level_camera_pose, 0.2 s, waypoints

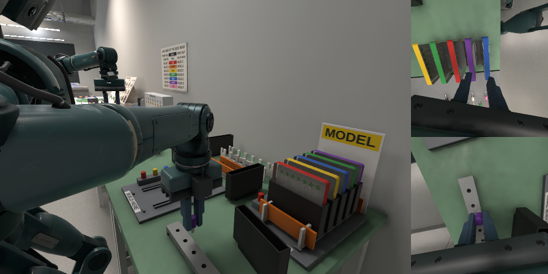R -23 284 358, 0 100 -1, 83 0 55, 14. L -389 137 875, -1 100 0, -97 -1 -26, 30. Base. Camera 358, 0 28 96, 100 -1 0
R494571340500600499583500555014 L403534469499600500403499474030 B500500500

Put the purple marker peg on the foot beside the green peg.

R490571376500600500584500555000 B499500500
